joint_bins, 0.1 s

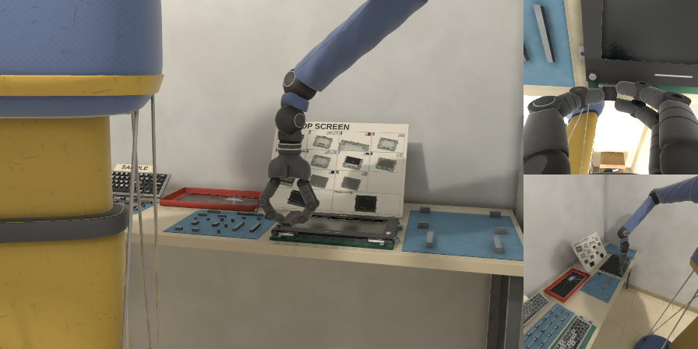R joints 63 80 -105 118 -55 -20 -125, 411 -524 37, -5 2 -100, -40 -92 0, 16, tips 0 -22 159, 15 17 160, -15 17 160. Torso joints 916. Base. Camera -1107 -268 442, 98 -12 -18, -12 -99 0

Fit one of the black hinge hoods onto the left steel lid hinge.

128 128 128 128 128 128 128 2 128 128 128 128 128 128 128 128 128 128 128 128 128
